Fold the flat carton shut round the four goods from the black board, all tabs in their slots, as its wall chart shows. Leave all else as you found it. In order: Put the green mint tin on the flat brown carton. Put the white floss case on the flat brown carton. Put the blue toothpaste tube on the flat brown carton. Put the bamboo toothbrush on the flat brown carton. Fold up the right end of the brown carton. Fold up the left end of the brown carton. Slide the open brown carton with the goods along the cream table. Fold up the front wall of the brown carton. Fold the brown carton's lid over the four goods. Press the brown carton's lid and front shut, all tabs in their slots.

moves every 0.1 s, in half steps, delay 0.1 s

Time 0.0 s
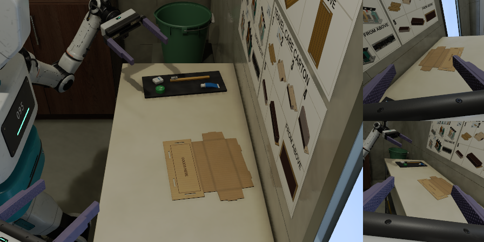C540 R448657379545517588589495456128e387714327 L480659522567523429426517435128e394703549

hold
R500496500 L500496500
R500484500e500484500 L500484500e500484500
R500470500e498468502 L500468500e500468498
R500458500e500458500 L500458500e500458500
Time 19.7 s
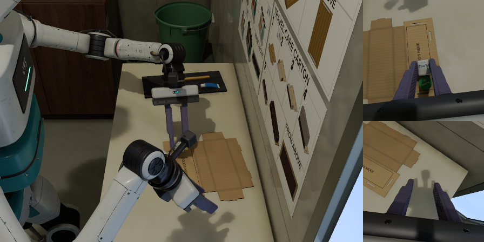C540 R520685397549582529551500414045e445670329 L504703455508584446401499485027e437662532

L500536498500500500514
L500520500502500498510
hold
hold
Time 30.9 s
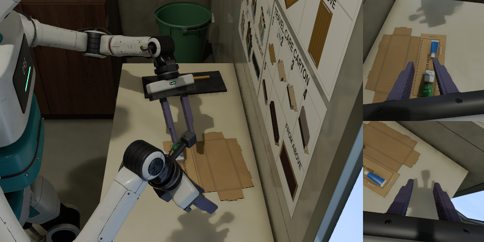C540 R520685397549582530551500414045e445670329 L507690459530577444412500453042e431662540

L504500596502464502500
L502502596500464502500
L501502598500462502500
L501500598500462500500
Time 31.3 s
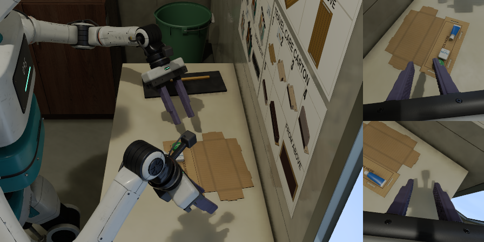C540 R520685397549582530551500414045e445670329 L508690481544578455429499430042e419660551

L501500598502464500500
L501500598502464502500
L501500598500462502500
L501500600502462500500
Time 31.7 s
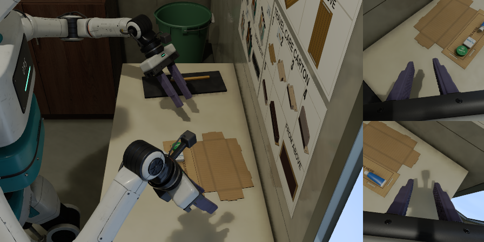C540 R520685397549582530551500414045e445670329 L508690503554578469452498412042e408657559

L499500599502464500500
L499500599502464500500
L499500599502462500500
L499502599500462502500
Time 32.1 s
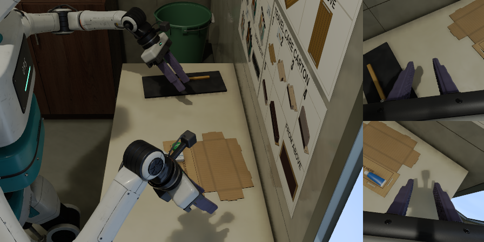C540 R520685397549582530551500414045e445670329 L508690525560579487479500402042e400653564

L497502599500462502500
L498500597502464500500
L497500591502466500500
L497500577502470500500
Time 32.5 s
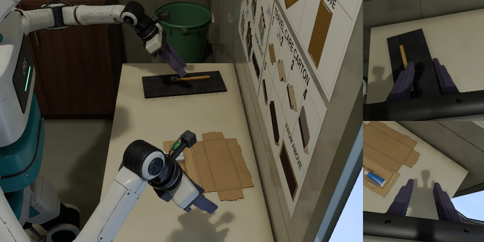C540 R520685397549582530551500414045e445670329 L507690547561579504507499400042e395651566

L498500557502478500500
L499500530
L499500508500496500500
hold
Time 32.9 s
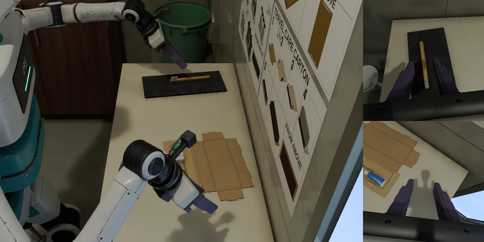C540 R520685397549582530551500414045e445670329 L507690555560579510517500402042e394650566

hold
L516524503
L532548505502500502500
L534558504
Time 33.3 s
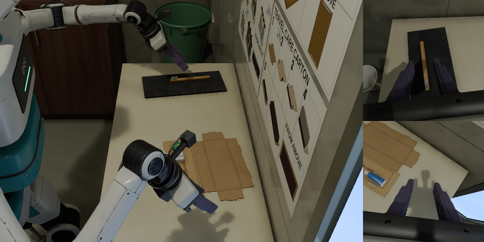C540 R520685397549582530551500414045e445670329 L510695555560580511518500402042e398653564

L528554503
L518546503
L510534502
L504518501
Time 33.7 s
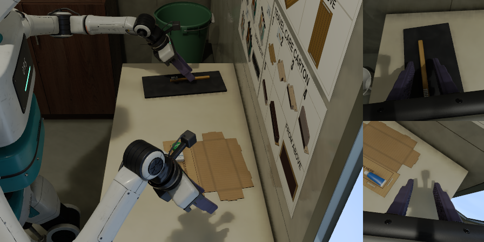C540 R520685397549582530551500414045e445670329 L515706556559580511518500402042e401657561

L502506500
hold
L500500500500500500467
hold
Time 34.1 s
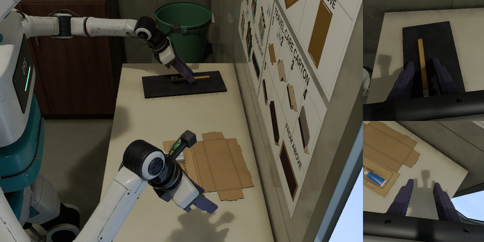C540 R520685397549582530551500414045e445670329 L515706556560580511518500402042e401658561

hold
hold
hold
hold
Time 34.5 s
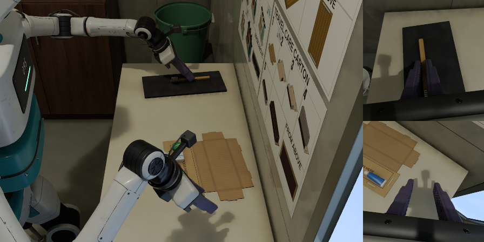C540 R520685397549582530551500414045e445670329 L515706556560580511518500402011e401658561

L500498500500500500497
L500488500500500500497
L500474500
L500452500
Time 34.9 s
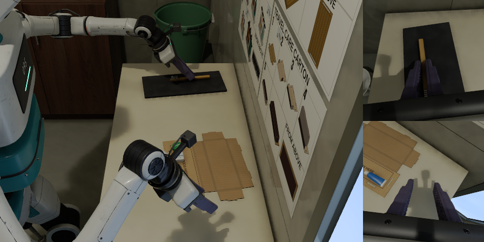C540 R520685397549582530551500414045e445670329 L515703556560579511518501402011e401657562

L500440500
L500458500
hold
hold
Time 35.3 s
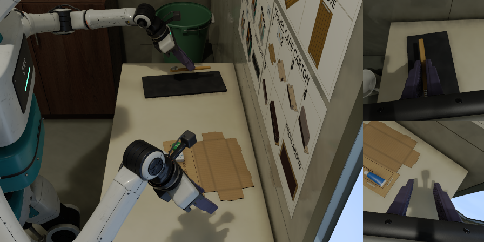C540 R520685397549582530551500414045e445670329 L515695556560580511518500402011e402654563

hold
L502500466500514500500
L502498431500528500500
L502498417500534500500
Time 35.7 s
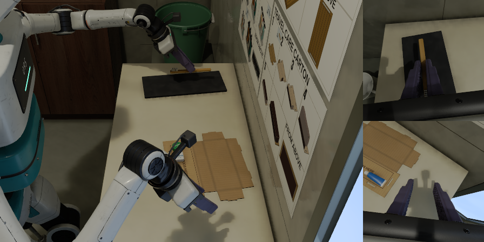C540 R520685397549582530551500414045e445670329 L515695548560580505507501400011e402655562

L503498413500538500500
L501498409500538500500
L501498409498538500500
L499498411498538500500
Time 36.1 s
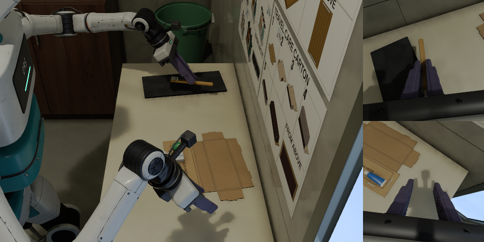C540 R520685397549582530551500414045e445670329 L516694528559579487478501402011e406656560

L499498411500538500500
L499498411500538500500
L499500413498538502500
L499498413498538502500
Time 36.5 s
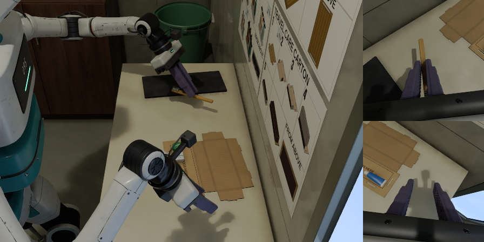C540 R520685397549582529551500414045e445670329 L515694509553580470451500413011e412658557

L499498411500538500500
L499498413500536500500
L497498412498536500500
L497498414498538500500
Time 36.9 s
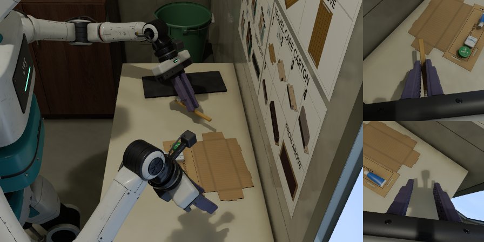C540 R520685397549582529551500414045e445670329 L515694489542579456428500431011e421660550

L497498414500538500500
L497498414500536500500
L497498414500536500500
L495498414500538500500
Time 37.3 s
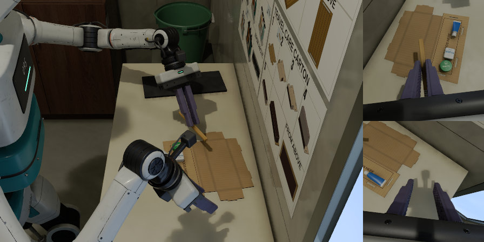C540 R520685397549582529551500414045e445670329 L514693472529580447413500451011e429660543

L495500414500538500500
L496510418500536500500
L496526426500534500500
L497546447498522500500
